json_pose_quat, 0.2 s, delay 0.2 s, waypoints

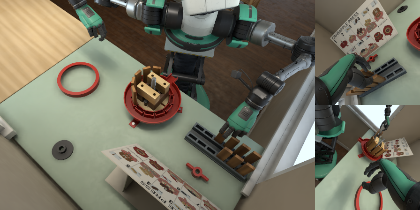R 271 -430 192, 0 0 -100, 51 86 0, 21, tips 15 28 124, 23 64 125, 6 65 126, -10 40 66, -22 39 60. L 609 155 171, 0 -1 -100, -86 51 0, 25, tips 15 -27 125, 23 -67 125, 6 -67 126, -10 -40 66, -22 -39 60. Base. Camera 975 -90 895, -50 -3 -87, -16 99 6
{"right": {"position": [0.271, -0.430, 0.192], "rotation": [0.002, 0.262, 0.965, 0.001], "gripper": 0.021, "thumb": [0.015, 0.028, 0.124], "index": [0.023, 0.064, 0.125], "middle": [0.006, 0.065, 0.126], "ring": [-0.010, 0.040, 0.066], "little": [-0.022, 0.039, 0.060]}, "left": {"position": [0.609, 0.155, 0.171], "rotation": [0.004, 0.497, -0.868, 0.002], "gripper": 0.025, "thumb": [0.015, -0.027, 0.125], "index": [0.023, -0.067, 0.125], "middle": [0.006, -0.067, 0.126], "ring": [-0.010, -0.040, 0.066], "little": [-0.022, -0.039, 0.060]}, "base": [0.000, 0.000, 0.000]}

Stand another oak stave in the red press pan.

{"right": {"thumb": [0.015, 0.029, 0.124], "index": [0.024, 0.065, 0.126], "little": [-0.021, 0.039, 0.060]}, "left": {"position": [0.611, 0.156, 0.169], "rotation": [0.002, 0.499, -0.867, 0.003], "thumb": [0.015, -0.028, 0.125], "index": [0.023, -0.067, 0.126], "little": [-0.021, -0.039, 0.060]}, "base": [0.000, 0.000, 0.001]}
